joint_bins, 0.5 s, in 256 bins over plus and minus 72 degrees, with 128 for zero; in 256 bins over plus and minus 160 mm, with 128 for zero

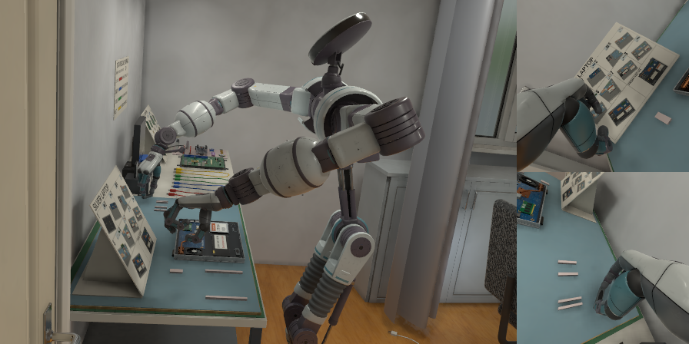R joints 101 57 -117 89 115 -29 -39, 715 -307 57, 1 0 -100, 59 81 0, 17, tips 21 34 153, 23 86 155, 9 56 79. L joints 5 101 -24 128 3 -29 76, 559 456 168, 37 17 -91, -90 33 -30, 16, tips 24 -32 133, 26 -84 135, 9 -54 93. Torso joints 544. Base. Camera 535 1868 751, -13 -96 -25, -99 10 11

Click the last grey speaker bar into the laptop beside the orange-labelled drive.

134 131 125 141 120 126 137 4 128 128 128 128 128 128 128 128 128 128 128 128 128 128 128 128 37 128 128 128 128 128 128 128 128 128 128 128 128 128
